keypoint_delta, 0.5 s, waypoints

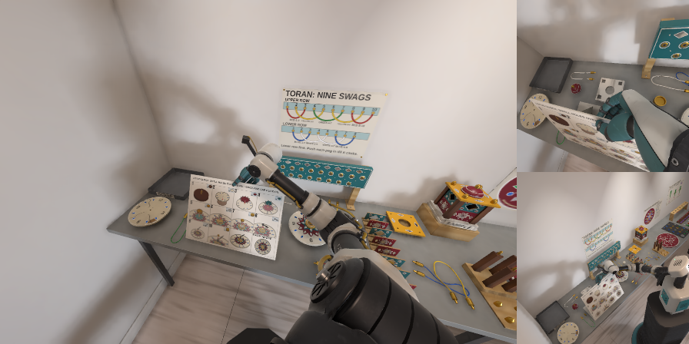R -96 460 558, -73 65 -22, 19 50 85, 0, tips 18 46 122, 23 58 122, 5 58 121, -12 77 122, -27 79 109. Base. Head -45 35. Camera 717, 0 58 82, 100 0 0

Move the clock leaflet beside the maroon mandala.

R465459471512502478508502478t499523488i498489496m500490495r500500500l500500500 B500500500
